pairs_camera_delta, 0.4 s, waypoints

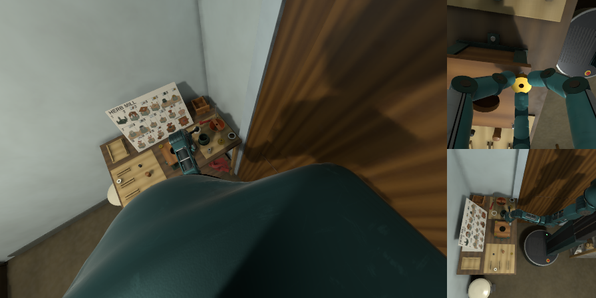R -207 2 868, 0 45 89, 21 87 -44, 18, tips 0 -17 151, 15 9 150, -15 9 150. Base. Camera 1702, 0 -45 -89

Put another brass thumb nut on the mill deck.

position x=+0 y=+4 z=+6 rotation rx=+1.6 ry=-0.2 rz=+0.7 grip=-15 thumb thumb_x=+0 thumb_y=+19 thumb_z=-10 index index_x=-24 index_y=-14 index_z=-16 middle middle_x=+23 middle_y=-15 middle_z=-15 | base forward=+0 left=+0 turn_left=+0.0
